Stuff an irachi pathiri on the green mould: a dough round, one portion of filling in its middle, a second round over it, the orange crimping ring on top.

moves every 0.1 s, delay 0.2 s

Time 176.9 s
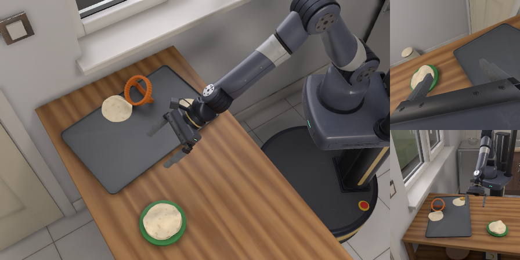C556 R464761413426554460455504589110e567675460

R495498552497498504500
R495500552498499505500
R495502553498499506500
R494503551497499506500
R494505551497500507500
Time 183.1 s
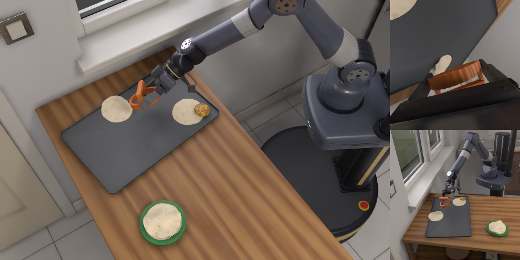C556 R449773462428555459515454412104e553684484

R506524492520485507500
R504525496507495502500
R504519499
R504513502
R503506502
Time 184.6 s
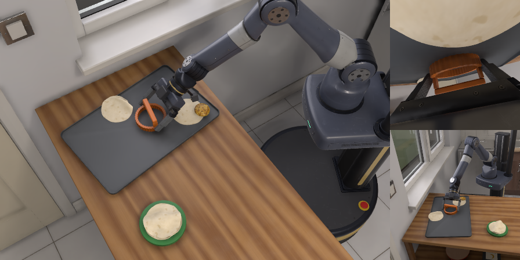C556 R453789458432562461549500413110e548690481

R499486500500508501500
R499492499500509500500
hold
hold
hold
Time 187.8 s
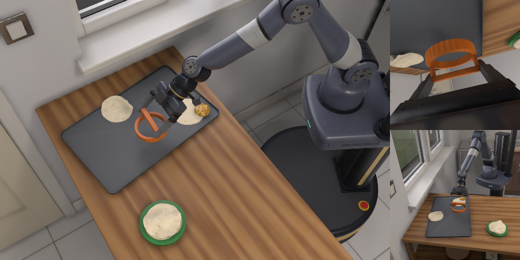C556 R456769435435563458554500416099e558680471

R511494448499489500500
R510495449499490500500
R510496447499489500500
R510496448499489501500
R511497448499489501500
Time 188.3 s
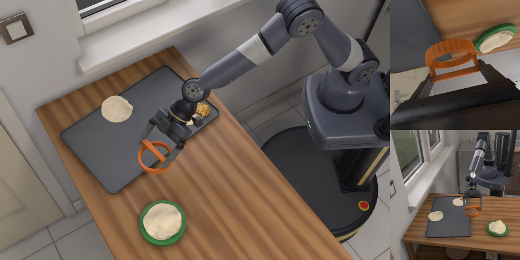C556 R461766406445564446570500428099e559682460

R511498449499490501500
R511500450499490501500
R510501453499490501500
R508504463499493500500
R505506478499497500500
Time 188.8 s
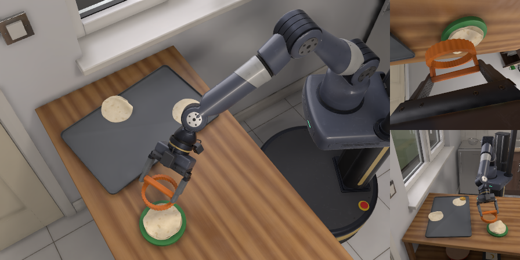C556 R467766376456562436583500444099e557688448

R503504490
hold
hold
hold
hold
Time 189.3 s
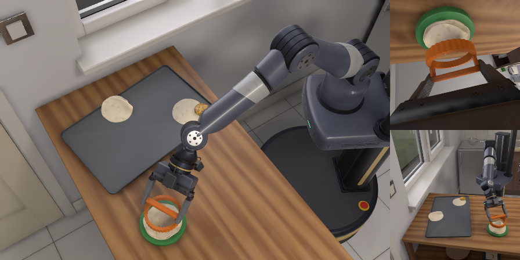C556 R469769364460562432586500449099e556694443

hold
R501498502
R501498503
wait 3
R499506498
R498513496
R499515497
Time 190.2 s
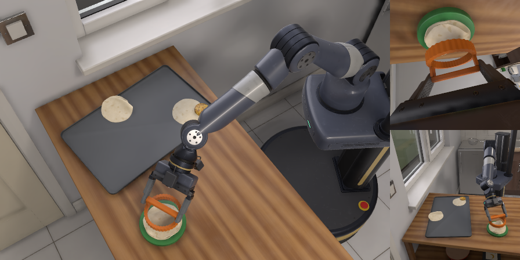C556 R469769365460562432586500449099e556693443

R501511500
R501509501
R501507501
R501506501
R501505501
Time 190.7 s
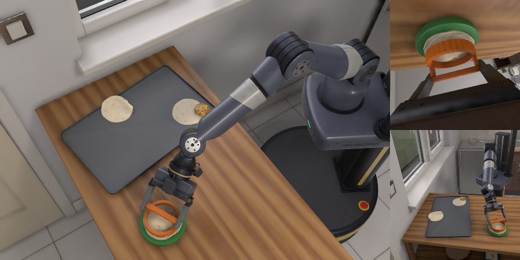C556 R468776363460562432586500449099e553698441

R501503501
hold
hold
hold
R501499501500500500511
hold
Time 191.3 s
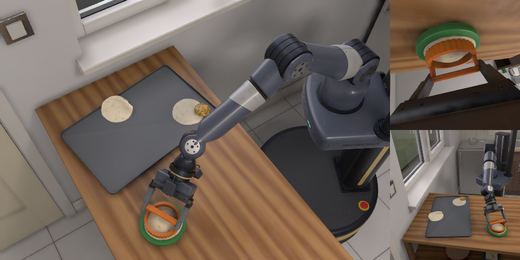C556 R468778363460562432586500449099e553699441

hold
hold
R503493504
R506483510
R509475516
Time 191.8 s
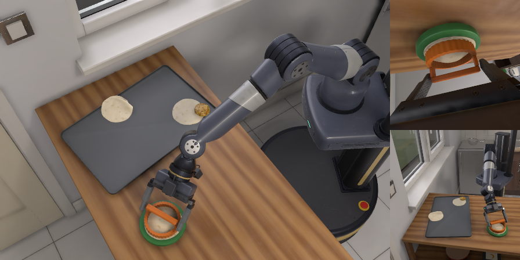C556 R468778364460562432586500449110e553699441

R512471521
R515471525
R516471527
R516473527
R516475528
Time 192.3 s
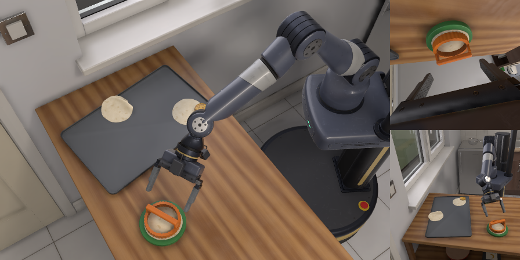C556 R474765374460562432586500449110e559687447

R515478526
R512483521
R508490512
R504496506
R501499502
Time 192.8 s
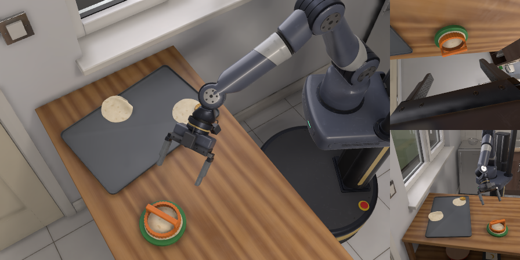C556 R481754387460562432586500449110e569675457

hold
hold
hold
hold
hold
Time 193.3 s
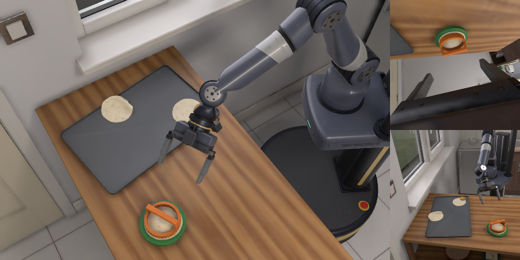C556 R482753387460562432586500449110e570674458

hold
hold
hold
hold
hold
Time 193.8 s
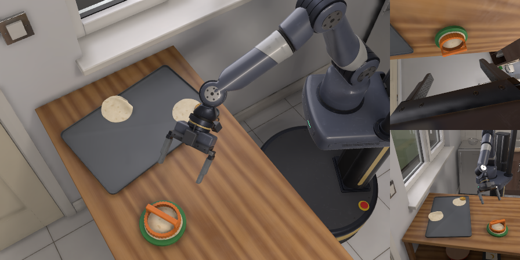C556 R482753387460562432586500449110e570674458

done
